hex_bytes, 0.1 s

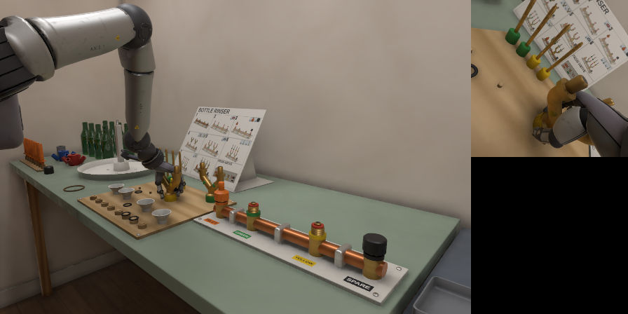R -207 300 918, 0 100 0, 71 0 70, 29, tips 13 18 104, 17 58 105, 3 62 105, -11 56 102. Base. Camera 318, 0 20 98, 100 1 0

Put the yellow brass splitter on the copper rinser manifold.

7FF8017B4800800800D2D800800800800800800800800800800800800800800800
